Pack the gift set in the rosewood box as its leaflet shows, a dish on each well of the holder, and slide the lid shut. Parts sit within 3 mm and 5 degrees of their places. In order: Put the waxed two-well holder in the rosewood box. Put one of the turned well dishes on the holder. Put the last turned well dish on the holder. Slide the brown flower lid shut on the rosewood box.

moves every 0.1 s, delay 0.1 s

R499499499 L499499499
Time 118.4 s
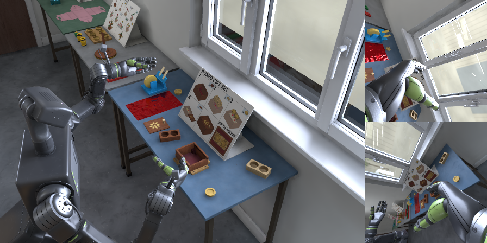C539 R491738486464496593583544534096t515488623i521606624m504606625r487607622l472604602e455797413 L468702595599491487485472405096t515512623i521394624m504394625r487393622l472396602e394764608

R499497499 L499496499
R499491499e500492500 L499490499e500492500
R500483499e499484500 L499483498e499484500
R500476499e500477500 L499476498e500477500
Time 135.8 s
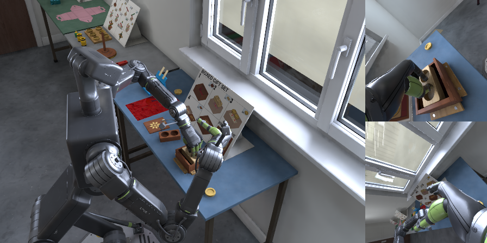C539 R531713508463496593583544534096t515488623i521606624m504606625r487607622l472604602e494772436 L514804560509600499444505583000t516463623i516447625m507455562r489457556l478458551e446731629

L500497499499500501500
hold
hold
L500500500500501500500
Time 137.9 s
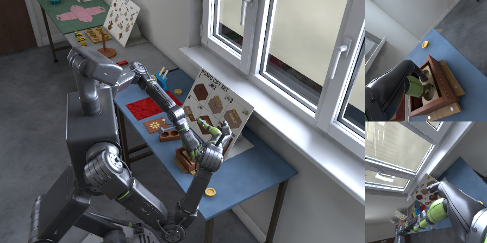C539 R531713508463497593583544534096t515488623i521606624m504606625r487607622l472604602e494772436 L513810560515599502446507584000t515463624i516446626m507455562r489457556l478458551e445734629

Lt500501500i500501500
Lt500502500i500498500
Lt500504500i499496500
Lt500511500i498484500m500500502r500501502l500501501
Lt500515500i498483499m500501507r500501504l501503503
Lt500517500i499489499m500501505l501502505
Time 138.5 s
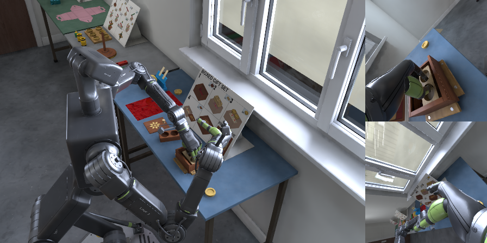C539 R531713508463496593583544534096t515488623i521606624m504606625r487607622l472604602e494772436 L513810560515599502446507584010t515470623i515434626m507456565r490458558l478460552e445734629

Lt501514500i500498499m500501507r500501506
Lt501511500m500500505l500500502
Lt501507501m500500505r500501505l500499503
hold
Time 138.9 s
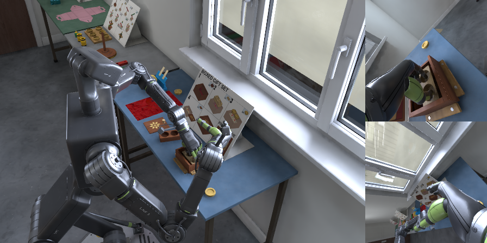C539 R531713508463496593583544534096t515488623i521606624m504606625r487607622l472604602e494772436 L514810560515599502446507584023t515482623i515431625m507457572r490459564l478461556e445734629

Lt501503502m499500502l500500503
Lt501501501
Lt501500501
Lt501500501m500500501l501500501
Lt501499501
Lt501499501
Lt501498500
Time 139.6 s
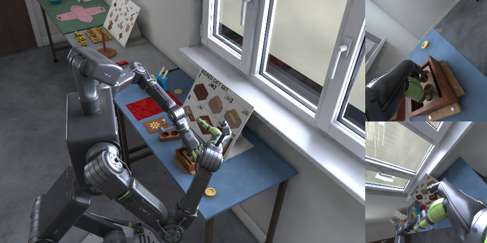C539 R531713508463496593583544534096t515488623i521606624m504606625r487607622l472604602e494772436 L513809560515599502446506584021t515480625i515431625m506457574r490460566l479460560e445734629

Lt501498500
Lt501497500
Lt501497500
Lt501496500
Lt501496499
Lt501496499
L499495499t501495499
L499483499
L499471501t500497500
L497468503500498500500t499499500
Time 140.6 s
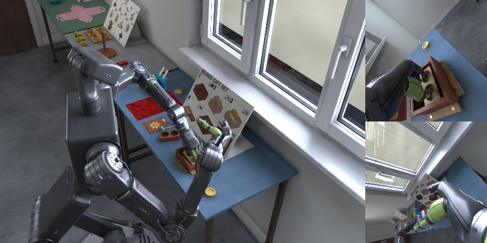C539 R531713508463496593583544534096t515488623i521606624m504606625r487607622l472604602e494772436 L513805560515599502446506584016t516475624i515431625m506457574r490460566l479460560e444731630

L492469513501495500500
L485472528502491500500
L479476541502488500500
L478481547501487500500
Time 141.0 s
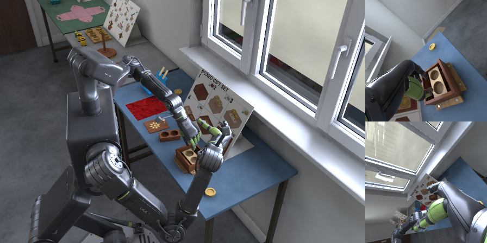C539 R531713508463496593583544534096t515488623i521606624m504606625r487607622l472604602e494772436 L509793569515599505438505579015t515474624i515431625m506457574r490460566l479460560e431725635

L479485550501486500500
L481488551502486500500
L483490551502487500500
L484492553502487500500
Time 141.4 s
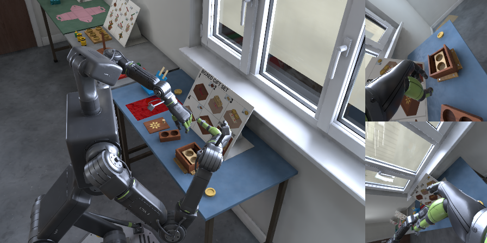C539 R531713509463497593583544534096t515488623i521606624m504606625r487607622l472604602e494772436 L501787591514598510424504564015t515474624i515431625m506457574r490460566l479460560e411719637

L486494554502487500500
L487495554502487500500
L488497554502486500500
L489498554503486500500
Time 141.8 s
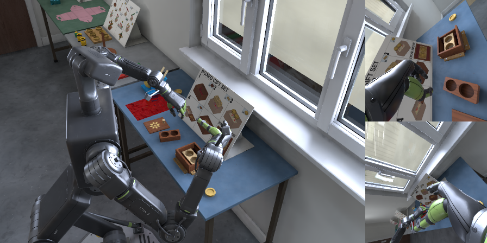C539 R531713509463497593583544534096t515488623i521606624m504606625r487607622l472604602e494772436 L495785615512598515412503548015t515474624i515431625m506457574r490460566l479460560e398715635

L491499555503487500500e487499498
L493500555502487500500e492501499
L494502555502486500500e497501500
L496503555502486500500e503500501
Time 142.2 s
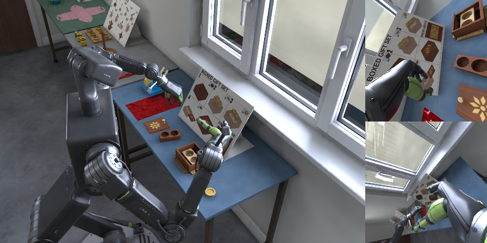C539 R531713509463497593583544534096t515488623i521606624m504606625r487607622l472604602e495772436 L492785639508598519405502530015t515474624i515431625m506457574r490460566l479460560e395715634

L497505555502487500500e508501502
L498506555503487500500e512503503
L500507555503486500500
L502509554503486499500
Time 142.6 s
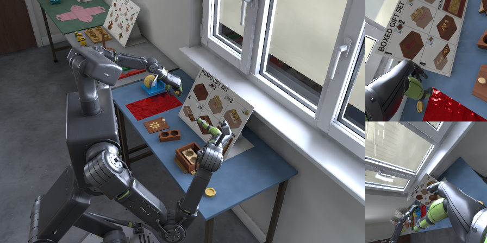C539 R531713509463497593583544534096t515488623i521606624m504606625r487607622l472604602e494772436 L491788663504597523401501510015t515474624i515431625m506457574r490460566l479460560e399716635

L503510554502487499500
L504512553502487500500
L507514552503486500500e537510503
L509516551503486500500e546514501
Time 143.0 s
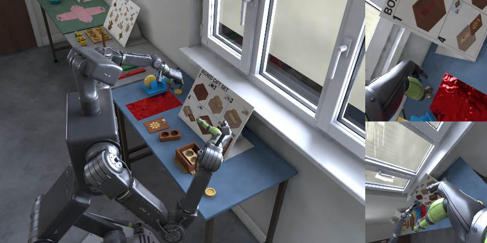C539 R531713509463497593583544534096t515488623i521606624m504606625r487607622l472604602e494772436 L493794687499597525400502490015t515474624i515431625m506457574r490460566l479460560e412720637

L509516544503488500500e545518497
L506518531502491500500e540521495
L504513517502494500500
L502505506
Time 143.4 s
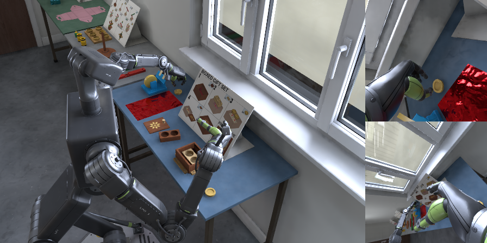C539 R531713509463497593583544534096t515488623i521606624m504606625r487607622l472604602e494772436 L497801704495596527403502475015t515474624i515431625m506457574r490460566l479460560e429728635

hold
hold
hold
hold
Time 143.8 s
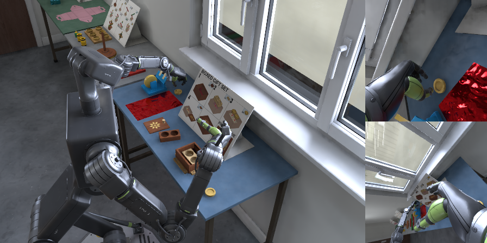C539 R531713508463497593583544534096t515488623i521606624m504606625r487607622l472604602e494772436 L497802705494596528404502473015t515474624i515431625m506457574r490460566l479460560e429728635

hold
L500498498
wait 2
L499498498
hold
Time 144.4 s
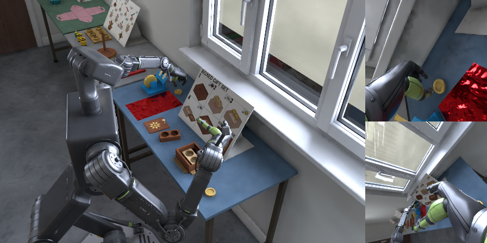C539 R531713509463497593583544534096t515488623i521606624m504606625r487607622l472604602e494772436 L497802705494596528404502474015t515474624i515431625m506457574r490460566l479460560e429728635

L499500498t500508500i500493500
L496509497500500499500t500517500i500484500
L494519495
L496523496
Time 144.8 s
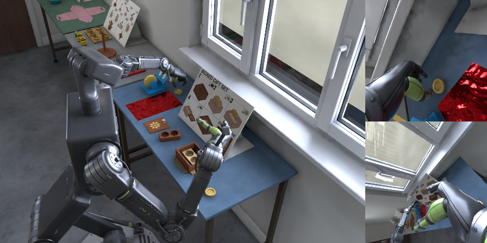C539 R531713508463497593583544534096t515488623i521606624m504606625r487607622l472604602e494772436 L496805704495596528404503474031t515485624i515421625m506457574r490460566l479460560e429730634

L499520498i500497500
L499512498
hold
hold
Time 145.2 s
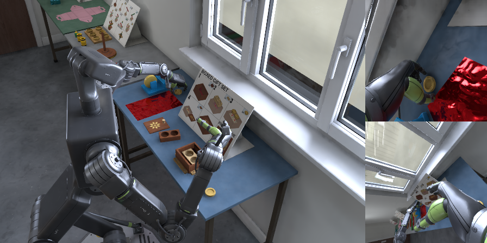C539 R531713509463497593583544534096t515488623i521606624m504606625r487607622l472604602e494772436 L496813703495596528404503474040t515491624i515415625m506457575r490460566l479460560e431735633

L499497499
hold
Lt500494500i500506500
hold
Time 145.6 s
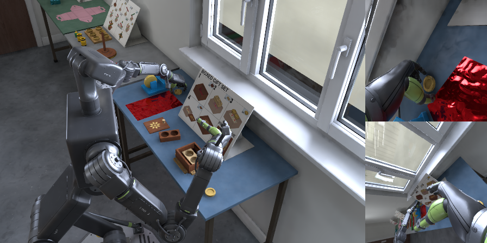C539 R531713509463497593583544534096t515488623i521606624m504606625r487607622l472604602e494772436 L496813703495596528404503474040t515491624i515415625m506457575r490460566l479460560e431735633

L499498499t500494500i500506500
Lt500496500i500505500
Lt500497500i500505500
Lt500497500i500505500
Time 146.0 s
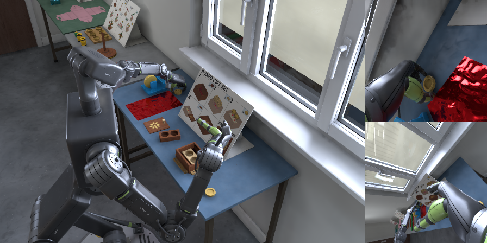C539 R531713509463497593583544534096t515488623i521606624m504606625r487607622l472604602e494772436 L496813704495596528404503474030t515485624i515423625m506457575r490460566l479460560e431735633

Lt500496500i500504500
Lt501500500i500501500
Lt501495499i501505499m500500499r500500499l500500499
Lt501490499i501510499m500500497r500500497l500500497
L500496498t500487498i501512498
